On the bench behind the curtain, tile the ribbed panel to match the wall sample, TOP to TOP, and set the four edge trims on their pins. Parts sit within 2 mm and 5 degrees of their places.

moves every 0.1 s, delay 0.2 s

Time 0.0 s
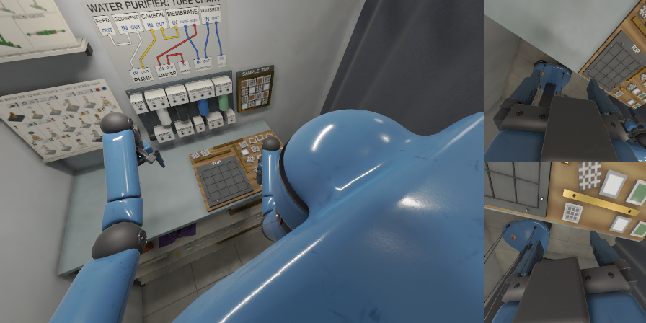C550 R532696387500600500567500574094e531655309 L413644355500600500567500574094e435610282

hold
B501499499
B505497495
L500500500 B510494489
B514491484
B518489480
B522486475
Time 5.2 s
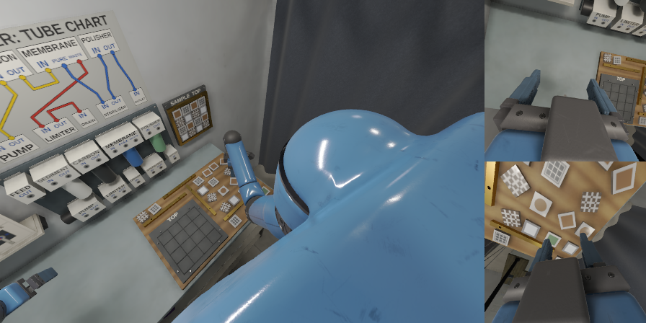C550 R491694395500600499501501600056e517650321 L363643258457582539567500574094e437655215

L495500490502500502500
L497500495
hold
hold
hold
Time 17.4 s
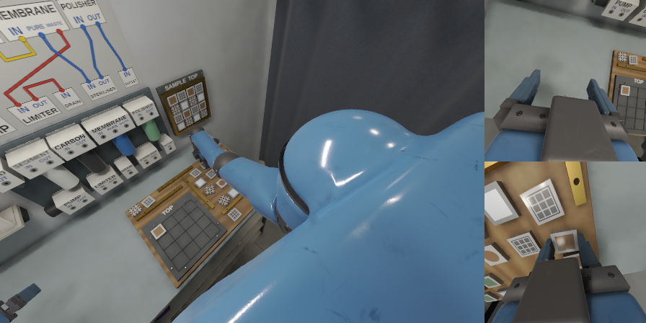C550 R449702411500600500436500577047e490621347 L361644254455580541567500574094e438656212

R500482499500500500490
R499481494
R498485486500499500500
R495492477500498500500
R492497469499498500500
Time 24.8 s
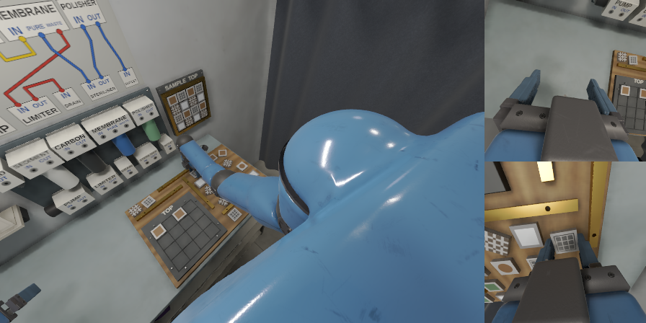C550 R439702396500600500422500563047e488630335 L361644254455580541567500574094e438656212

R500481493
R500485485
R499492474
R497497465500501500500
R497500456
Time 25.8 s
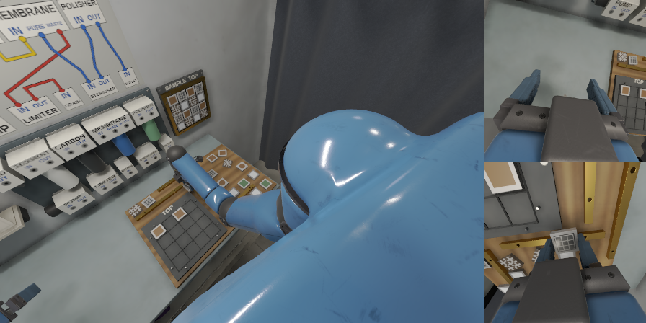C550 R437694366500600501423500564047e497648312 L361644254455580541567500574094e438656212

R496501446499501500500
R496500447
R496500447499501500500
R496500447499502500500
R496500447
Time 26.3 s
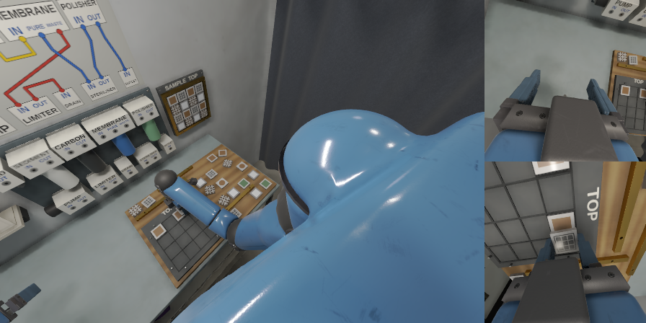C550 R435694333500600501425499566047e504653298 L361644254455580541567500574094e438656212

R496500448
R497501452500501499500
R497502459
R498504469499501500500
R498505479
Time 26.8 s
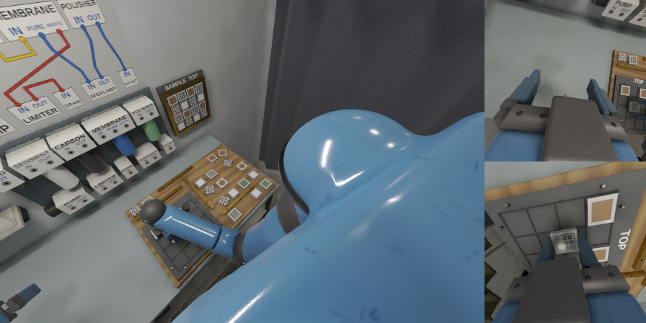C550 R433694308501600501426500567047e508655289 L361644254455580541567500574094e438656212

R499505488
R499505494
R500503497
R500501499
hold
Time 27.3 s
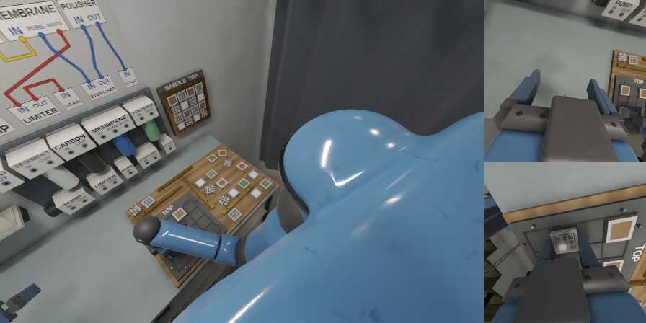C550 R433697300500600500427500568047e509656288 L361644254455580541567500574094e438656212

hold
hold
R500502500
R500504500
R500504500
R500503500500500500510
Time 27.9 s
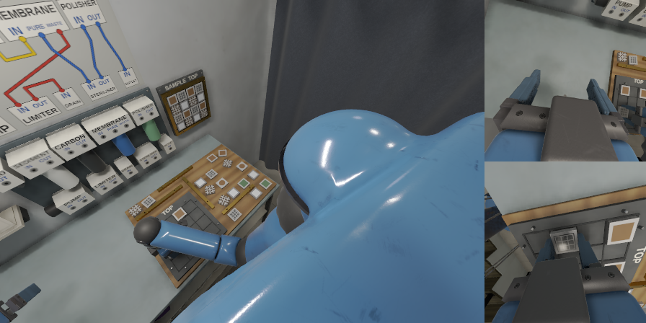C550 R433698300500600500427500568047e510656288 L361644254455580541567500574094e438656212

R500501500500500500509
hold
hold
R500499500
R500493500
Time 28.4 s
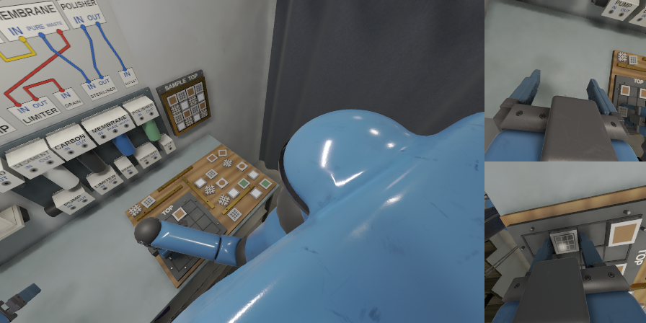C550 R432699300501600500427500568056e510656288 L361644254455580541567500574094e438656212

R501486500500501500500
R504488502500504500500
R507494505500508500500
R513498508500513500500
R518500511500517500500
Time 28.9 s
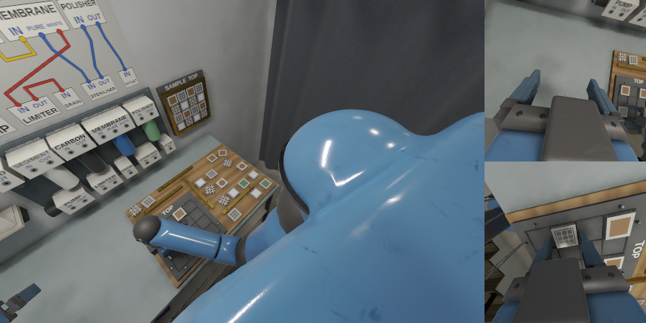C550 R434694301500600500431500572056e510656288 L361644254455580541567500574094e438656212

R523500514500519500500
R526500516500519500500
R527500516500518500500
R527500516500518500500
R527500517500519499500
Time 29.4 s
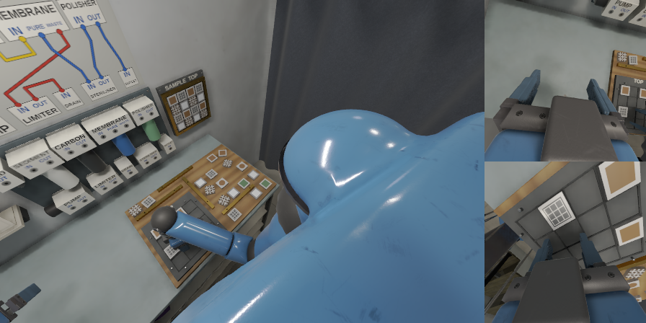C550 R447694308500600500460500592056e520658287 L361644254455580541567500574094e438656212

R527500517501519499500
R527500517501518500500
R527500517500518500500
R527500517500518500500
R527500517500518500500
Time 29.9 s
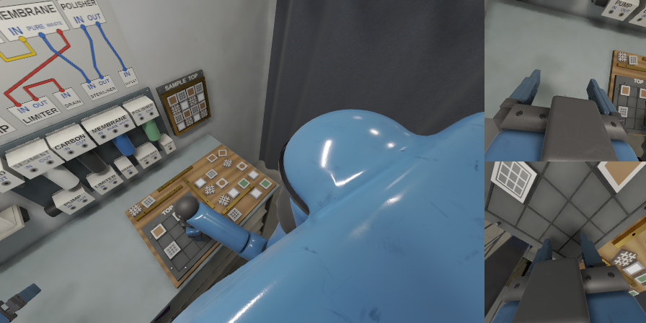C550 R463694319500600499498501600056e530658285 L361644254455580541567500574094e438656212

R527500516500519499500
R527499516501519499500
R527500517501518499500
R527500517500518500500
R527500517500518500500
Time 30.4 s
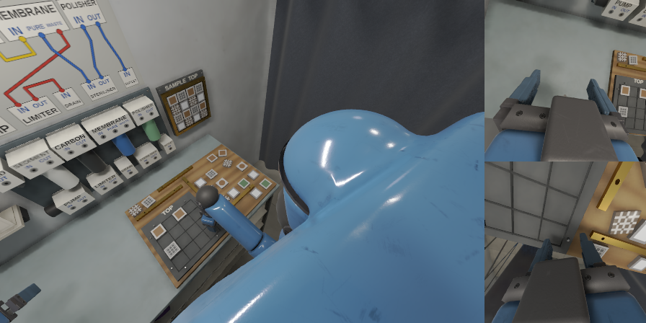C550 R478694329500600500533500594056e536658280 L361644254455580541567500574094e438656212

R527500517501518499500
R524502515501518499500
R521504512500517500500
R516505509500513500500
R511506507500509499500
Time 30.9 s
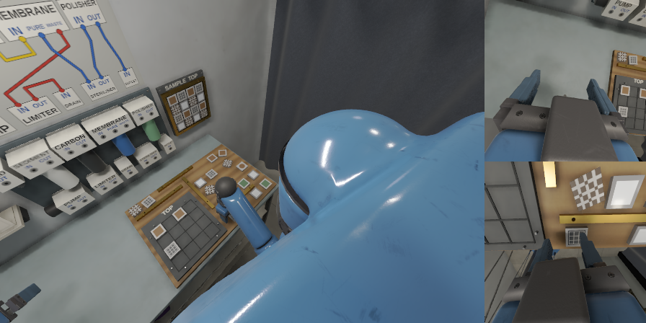C550 R490695336500600499561501579056e537657275 L361644254455580541567500574094e438656212

R506505504501505499500
R503503502501502500500
R501501501
hold
hold
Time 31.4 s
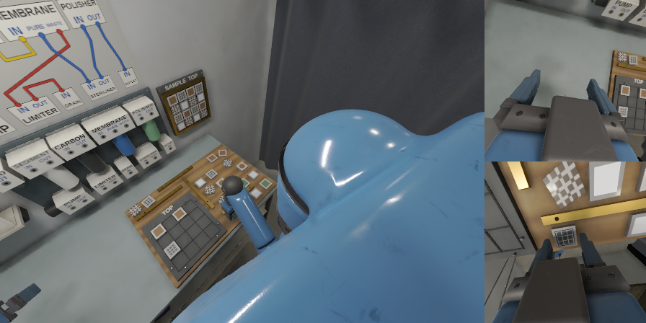C550 R494697338500600500568500573056e537657274 L361644254455580541567500574094e438656212

R500500500
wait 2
R500506500
R500511500
R500511499
R500507500
R500504500
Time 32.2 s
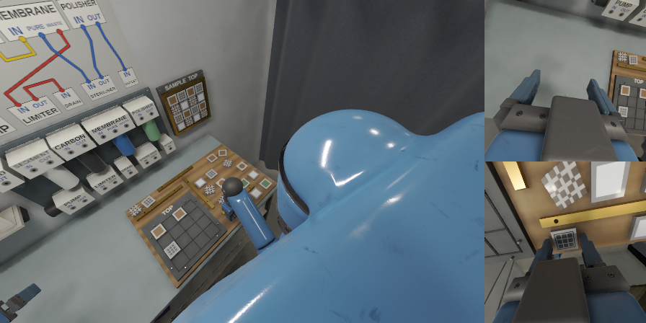C550 R493701338500600500568500574056e538657274 L361644254455580541567500574094e438656212

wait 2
R500499500500500500460
R500499500500500500460
R500500500500500500460
hold
R501500500500500500460
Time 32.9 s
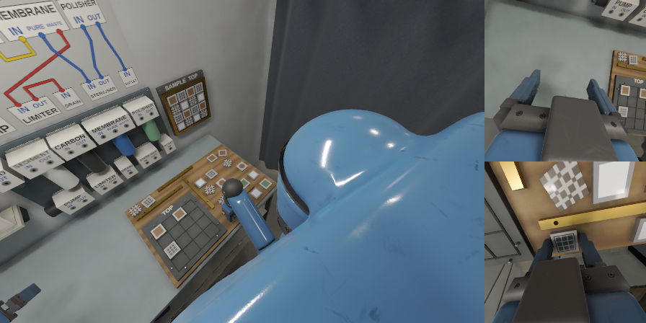C550 R493702338500600500568500574054e538657273 L361644254455580541567500574094e438656212

R501500500500500500490
R500498500500500500490
R500490500500500500490
R499482499
R494481497
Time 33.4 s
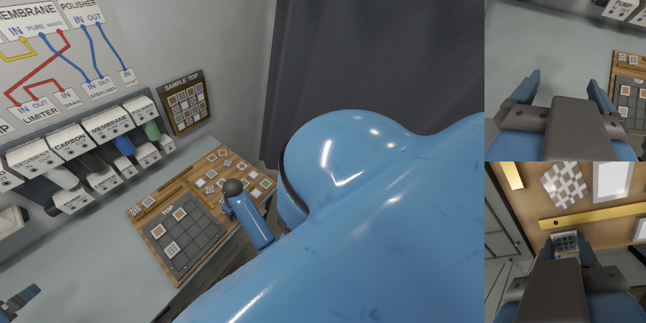C550 R494699338500600500568500574047e538657274 L361644254455580541567500574094e438656212

R487485494
R478491490
R470497487
R462500483
R456500481
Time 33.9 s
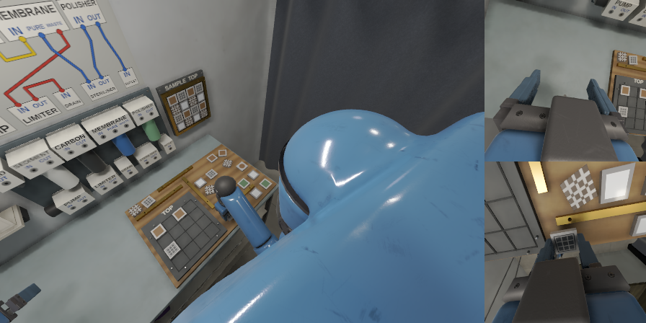C550 R484694334501600500568499574047e536658278 L361644254455580541567500574094e438656212

R454500480
R454500480
R458500481
R464501484
R473503488
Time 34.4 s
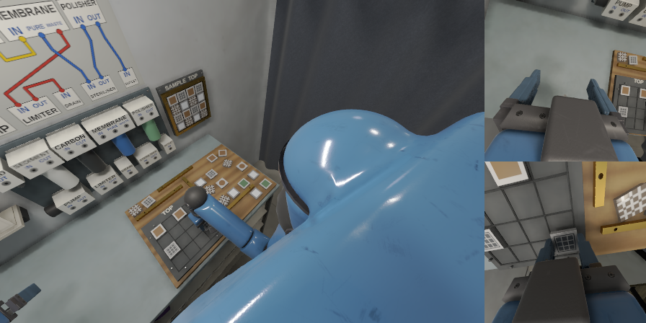C550 R460694323501600500568499574047e527658286 L361644254455580541567500574094e438656212

R481504492
R489505495
R494505498
hold
R500501500
